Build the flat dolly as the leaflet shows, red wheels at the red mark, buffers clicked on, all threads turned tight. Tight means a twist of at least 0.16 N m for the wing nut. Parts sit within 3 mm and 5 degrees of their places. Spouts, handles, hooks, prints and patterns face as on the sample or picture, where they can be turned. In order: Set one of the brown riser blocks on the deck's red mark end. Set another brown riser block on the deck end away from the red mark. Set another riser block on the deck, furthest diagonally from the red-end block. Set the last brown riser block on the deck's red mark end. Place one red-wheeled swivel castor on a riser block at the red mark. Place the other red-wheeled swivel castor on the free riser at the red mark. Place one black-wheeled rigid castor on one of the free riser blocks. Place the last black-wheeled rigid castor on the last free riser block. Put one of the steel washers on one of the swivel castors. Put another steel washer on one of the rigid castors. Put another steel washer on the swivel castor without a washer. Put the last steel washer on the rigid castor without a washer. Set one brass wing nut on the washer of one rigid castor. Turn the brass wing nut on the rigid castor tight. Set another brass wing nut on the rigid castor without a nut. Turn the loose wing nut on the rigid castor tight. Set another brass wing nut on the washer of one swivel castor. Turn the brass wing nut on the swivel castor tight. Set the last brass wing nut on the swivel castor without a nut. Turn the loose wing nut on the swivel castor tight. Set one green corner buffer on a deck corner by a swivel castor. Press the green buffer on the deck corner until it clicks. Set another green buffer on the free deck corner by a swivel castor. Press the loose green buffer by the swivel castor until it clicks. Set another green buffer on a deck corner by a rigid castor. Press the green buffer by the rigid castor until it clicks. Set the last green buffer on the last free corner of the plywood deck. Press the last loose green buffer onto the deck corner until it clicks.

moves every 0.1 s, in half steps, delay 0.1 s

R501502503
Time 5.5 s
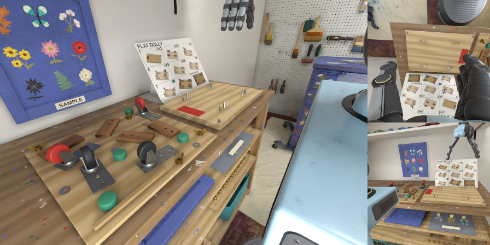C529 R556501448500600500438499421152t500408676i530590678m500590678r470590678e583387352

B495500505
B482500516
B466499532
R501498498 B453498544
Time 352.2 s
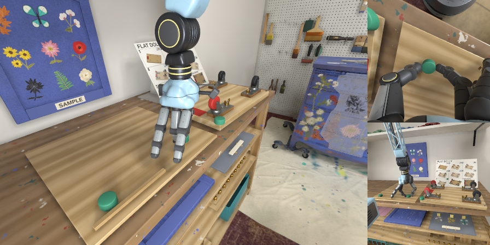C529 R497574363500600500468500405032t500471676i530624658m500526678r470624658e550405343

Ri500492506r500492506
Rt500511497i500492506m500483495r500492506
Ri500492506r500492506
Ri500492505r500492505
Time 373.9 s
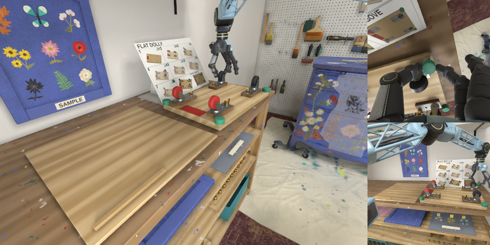C529 R549562503501600499589500546030t500473676i530595676m500526678r470594676e562469399

hold
R498504510
R496508512
R495512514
R497514515
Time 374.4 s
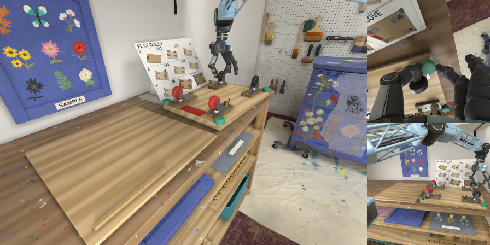C529 R548563503501600499589500546030t500473676i530595676m500526678r470594676e562470399

R497512515
R495512514
R495514514
R495514514
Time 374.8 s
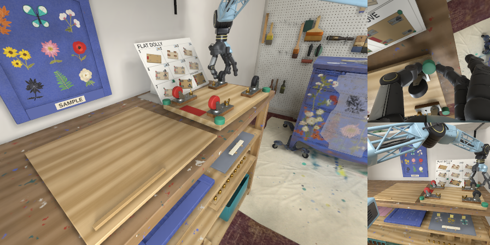C529 R548565504501600499589500546030t500473676i530595676m500526678r470594676e563472400

R497512515
R495510514501500498500
R496512512
R496512512
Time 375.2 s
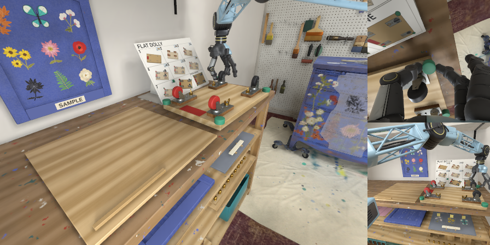C529 R548567505501600499589499546030t500473676i530595676m500526678r470594676e563475400

R499510512
R498508510
R498510510
R498514510
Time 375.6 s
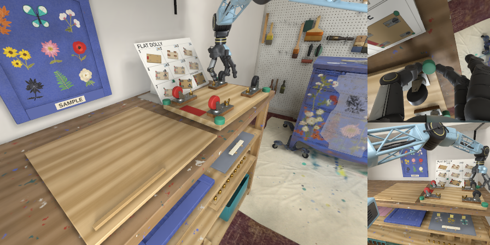C529 R548568505501600499589499546030t500473676i530595676m500526678r470594676e563475400

R498516510
R499514509
R499512509
R498508510
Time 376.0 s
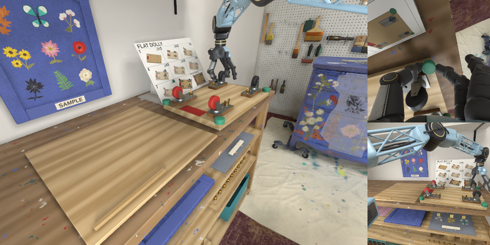C529 R548570505501600499589499546030t500473676i530595676m500526678r470594676e563476401

hold
hold
R499504509
hold
hold
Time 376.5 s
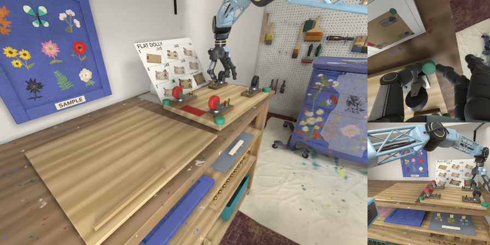C529 R548570505501600499589499546030t500473675i530595676m500526678r470594676e563476401

hold
R499504509
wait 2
R499504509
Rt500510497
Rt500505499m500491498
Rt500499500m500500501
Rm500501500
hold
Rt500499500m500501499
Rt500498500i500504498m500501500r500504498
Rt500494500i500507497m500505500r500507497
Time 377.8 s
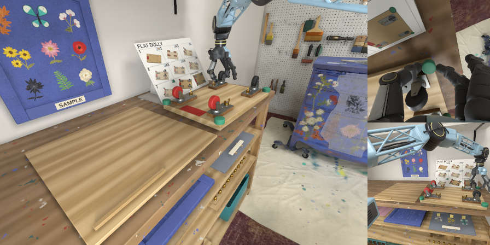C529 R548570504501600499589499546034t500471676i530595676m500528678r470594676e562476401

Rt500492500i500515492m500506500r500515492
Rt500492500i500517490m500504500r500521488
Rt500494500i500516490r500519488
Rt500498500i500513490r500515489
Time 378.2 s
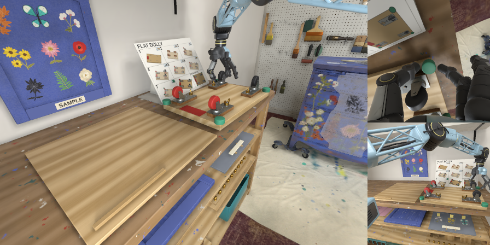C529 R548570504501600499589499546045t500465676i530608669m500533678r470608669e563476401

Rt500501500i500511492r500509493
R498502510t500502500i500508494
hold
R501492513500504500500i500501499
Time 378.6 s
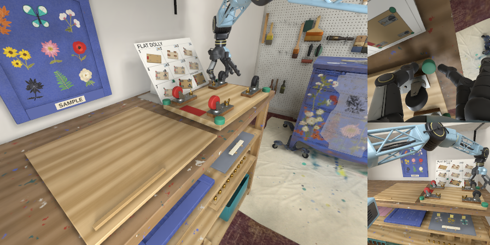C529 R548570505501600499589499546047t500463676i530624658m500533678r470624657e562476401

R505480513500508500500
R514470512500518500500r500500499
R524472512499528502500
R532480513500536503500r500501499
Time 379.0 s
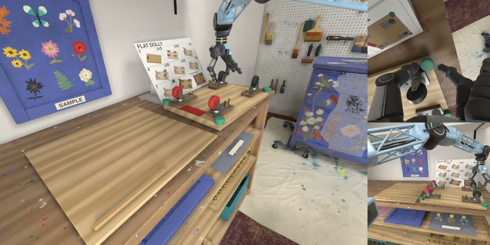C529 R549566505501600499592499540046t500464676i530624657m500533678r470624658e563474400

R534490514502536501500r500505496
R526502511502530501500r500505496
R515516510500520500500r500503497
R509518511
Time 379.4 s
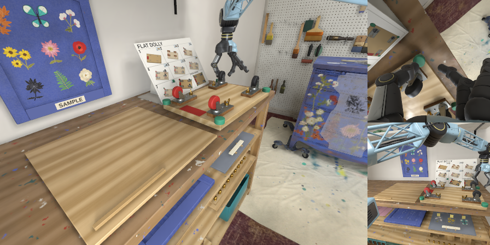C529 R556564505499600500599501515046t500464676i530624657m500533678r470625657e565471400

R502514511
R498510510r500503497
R498514510
R498518510
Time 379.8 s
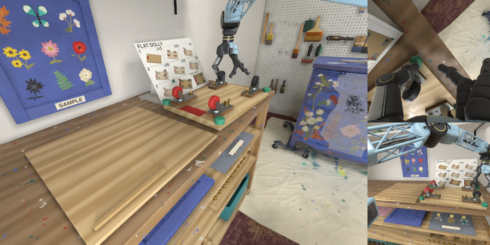C529 R557566506500600500599500513046t500464676i530624657m500533678r470622659e566472401

R499524509
R499528509
R500532510
R500536510
